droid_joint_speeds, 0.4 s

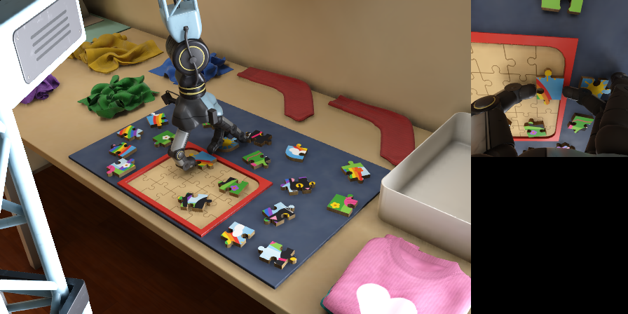R joints 7 78 -5 99 54 4 -30, 619 -117 780, 1 -3 -100, 85 -52 2, 46, tips 0 -36 158, 30 116 164, 0 33 160, -30 117 163. Torso joints 809. Camera -423 -435 1520, 81 18 -56, 19 -98 -4

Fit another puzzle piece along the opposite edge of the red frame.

[0.00, -0.03, 0.00, 0.03, 0.00, 0.00, 0.00, 0.69, 0.000, 0.000, 0.000, 0.000, 0.011, -0.009, 0.000, 0.000, 0.000, 0.000, 0.010, -0.008, 0.000]
